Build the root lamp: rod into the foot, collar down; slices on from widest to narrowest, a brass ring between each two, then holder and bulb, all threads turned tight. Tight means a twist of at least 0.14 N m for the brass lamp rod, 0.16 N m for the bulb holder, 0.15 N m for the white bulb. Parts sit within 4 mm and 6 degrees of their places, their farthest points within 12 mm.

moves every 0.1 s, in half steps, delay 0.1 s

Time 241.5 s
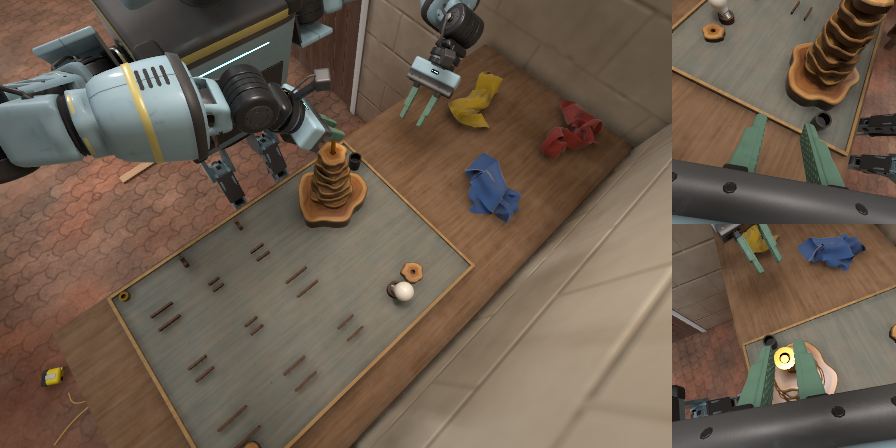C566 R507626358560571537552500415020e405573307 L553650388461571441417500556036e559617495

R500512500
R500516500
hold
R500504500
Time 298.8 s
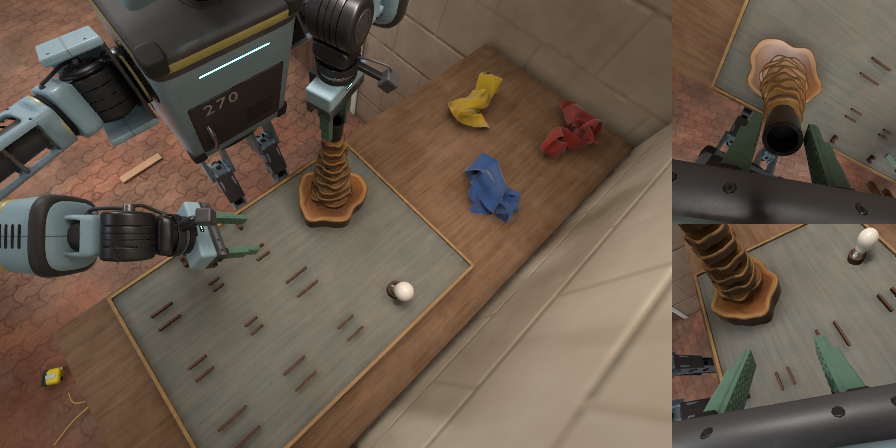C566 R465650311563571532545500411061e353610299 L507623357500600500457500410044e542567425

L500498500500388498500
L500502500500388498500
L500500500500388500500
L500500500500394500500e461466509
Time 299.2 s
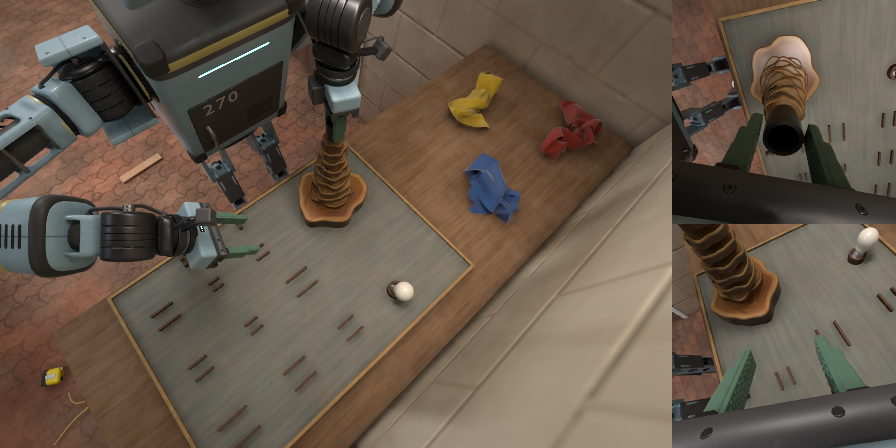C566 R465650311563571532545500411061e354610299 L507623357500600500540500408044e535559427

L500500500500434500500
L500500500500478500500
hold
L500500500
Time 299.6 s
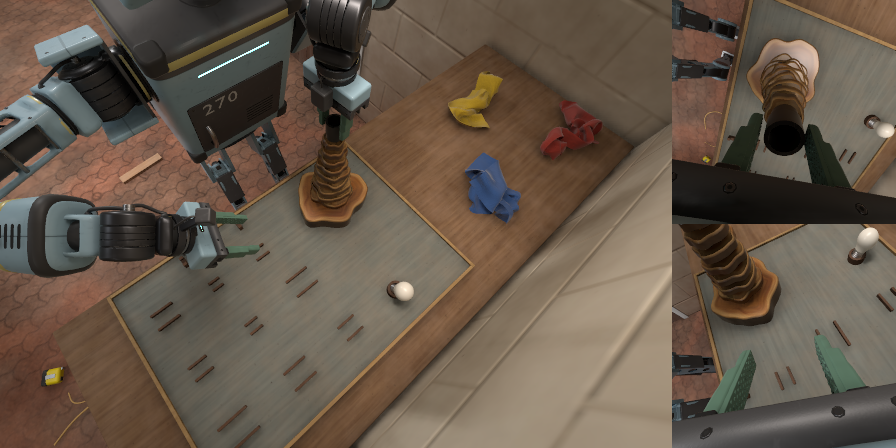C566 R465650311563571532545500411061e353610299 L507623357500600500573500432044e530554429

L500498500500504500460
L500500500500524500460e528522496
L500500500500550500461
L500500498500580500500
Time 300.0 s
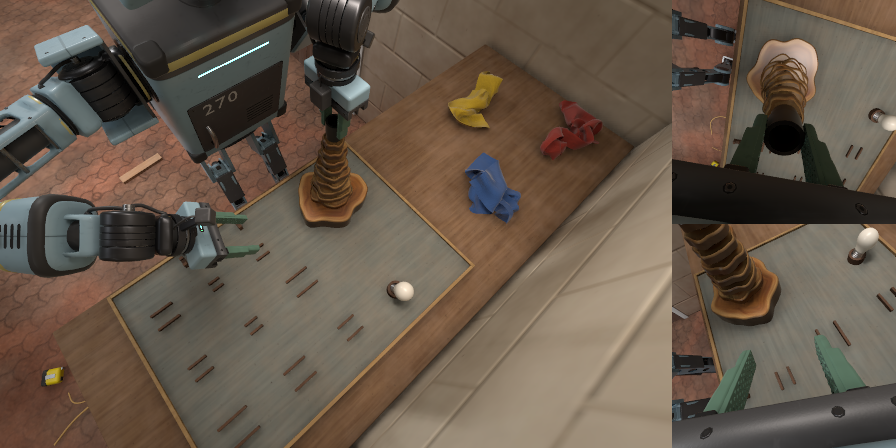C566 R465650311563571532545500411061e354610299 L507623357500600500564500423034e532556428

L500500498500602500500
L500500498500612502500
L500502498500614502500
L500502498500612500500
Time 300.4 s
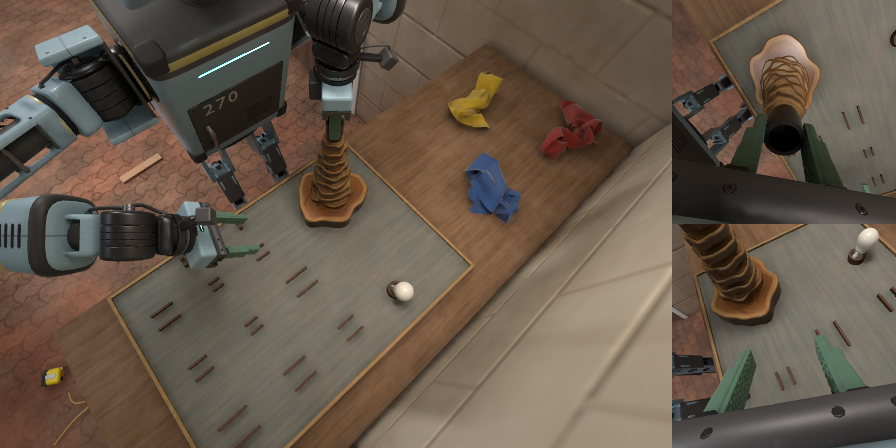C566 R465650312563571532545500411061e353610299 L507623357500600500492500400034e539564426

L500502498500612502500
L500502498500614502500e521532489
L500502498500612500500
L500502498500606500500e512522491
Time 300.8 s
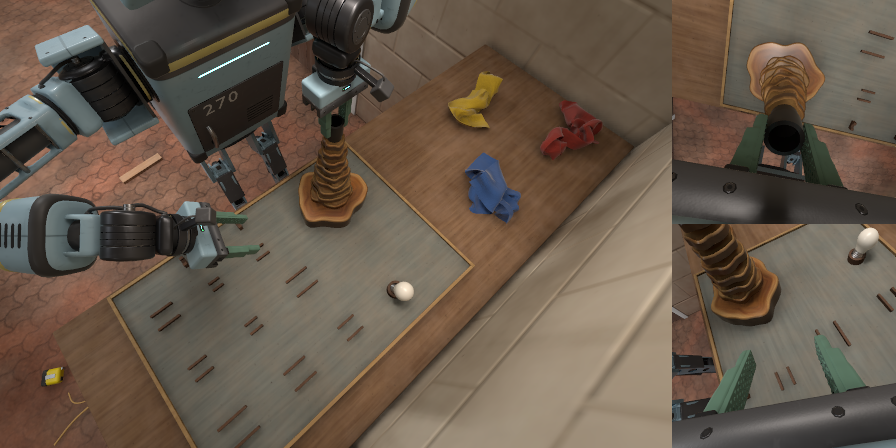C566 R465650312563571532545500411061e353610299 L507623357500600500419500441034e545571423

L500502498500602500500
L500502498500604500500e511522490
L500502498500608500500
L500502498500612500500
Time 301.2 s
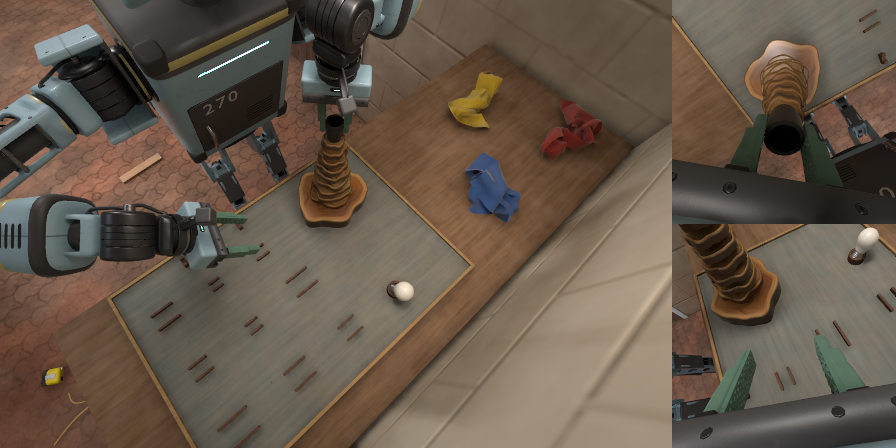C566 R465650311563571532545500411061e353610299 L507623357500600500401500516034e548576421

L500502498500614500500e511528488
L500502498500614500500
L500502498500612500500
L500502498500612500500
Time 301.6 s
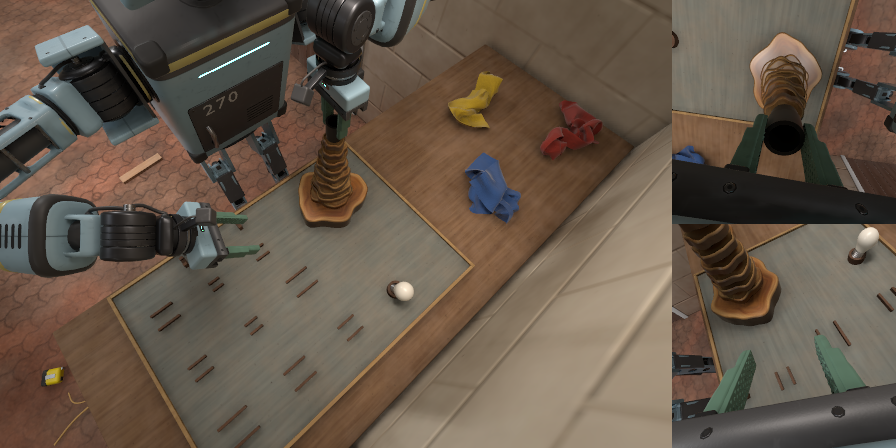C566 R465650311563571532545500411061e354610299 L507623357500600500448500585034e550583419

L499502498500614500500e505526487
L499502498500614500500
L500502498500612500500
L500502498500612500500
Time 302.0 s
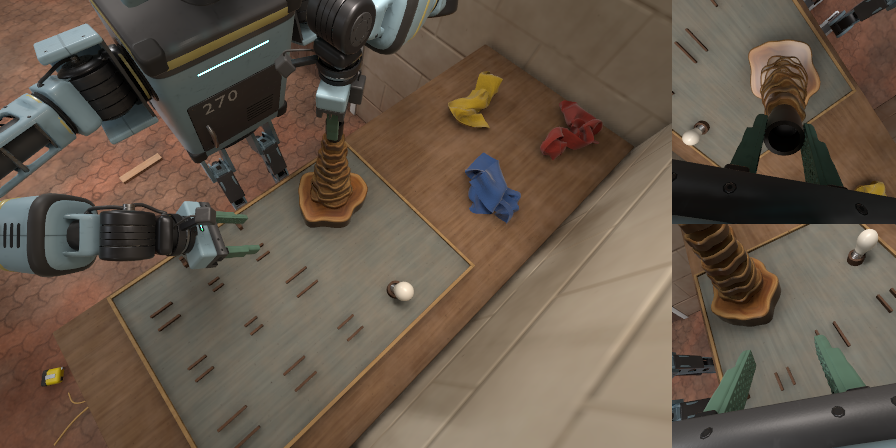C566 R465650311563571532545500411061e353609299 L507623357500600500531500595034e552589416

L500502500500614500500e503522488
L500502500500614500500
L500502500500612500500
L500502500500612500500
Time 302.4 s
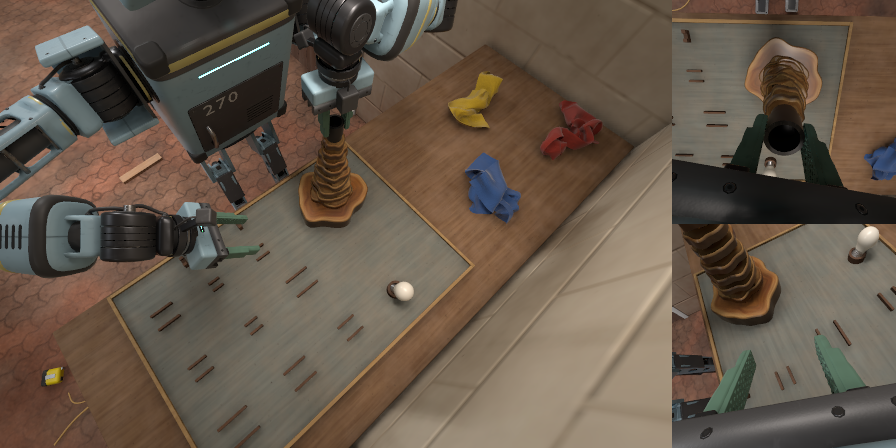C566 R465650311563571532545500411061e354610299 L507623357500600500592500538034e553595413

L500502500500612500500e500518492
L500502500500580500500
L502502500500532500500
hold
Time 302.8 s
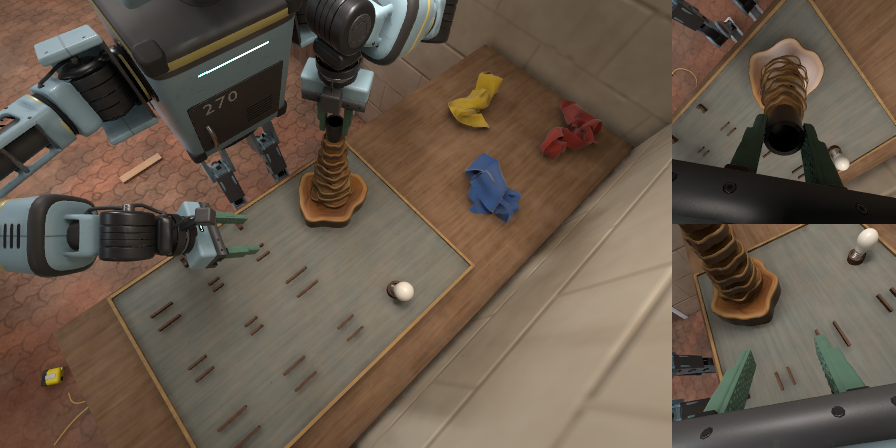C566 R465650311563571532545500411061e353610299 L507623357500600500596500473034e552599410

L502502500500500500500
L502502500500498500510
L500502500500482500500e501486506
L500502500500458500500
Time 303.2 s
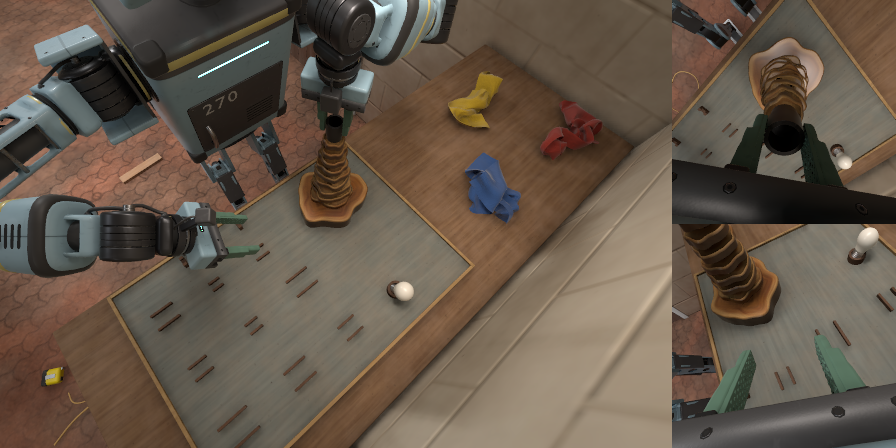C566 R465650311563571532545500411061e353610299 L507623357500600500597500474041e552599410

L500498500500428500500
L500498500500402500500e499474514
L500500500500390500500
L500498500500388500500
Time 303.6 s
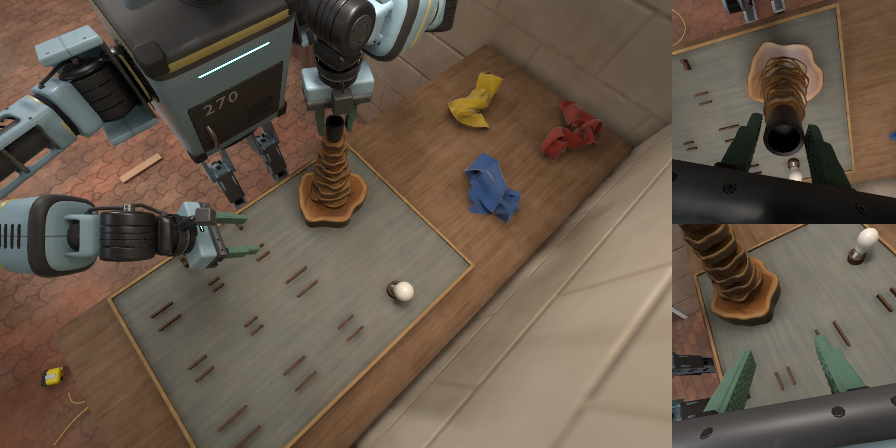C566 R465650311563571532545500411061e353610299 L507623357500600500594500533044e552595413

L500502500500388500500
L500498500500388500500e496470516
L500498500500388500500
L500498500500386500500
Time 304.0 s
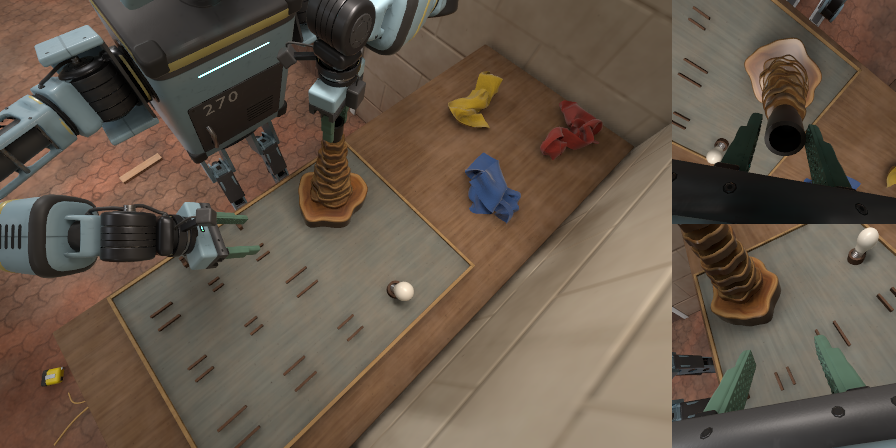C566 R465650311563571532545500411061e354610299 L507623357500600500537500593044e552589415

L500500500500386500500
L500500500500388500500e493470513
L500500500500388500500
L500498500500388500500
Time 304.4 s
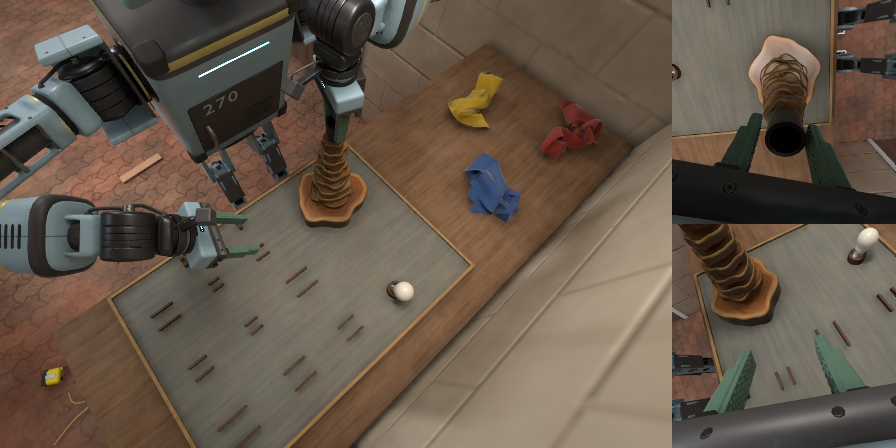C566 R465650311563571532545500411061e353610299 L507623357500600500453500588044e550583418

L500502500500388500500e487468513
L500500500500388500500
L500500500500386500500
L498498500500386498500
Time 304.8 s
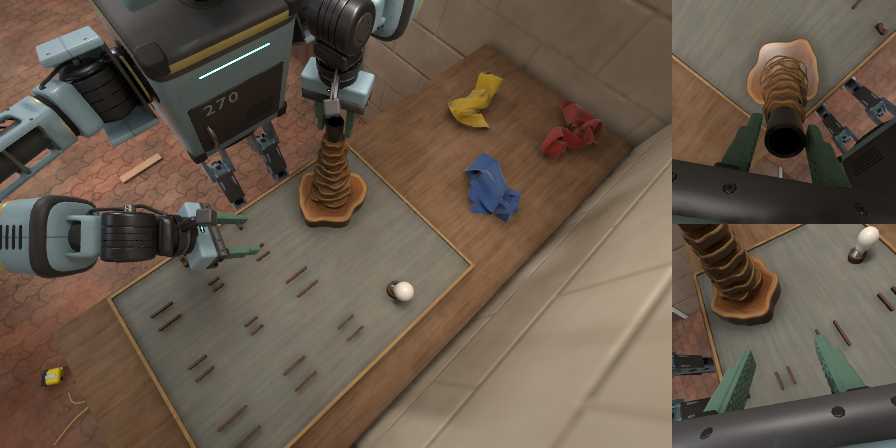C566 R465650311563571532545500411061e354610299 L507623357500600500402500522044e548576421

L500500500500388498500e480464514
L500500500500388500500
L500500500500388500500
L500502500500388500500e474466513
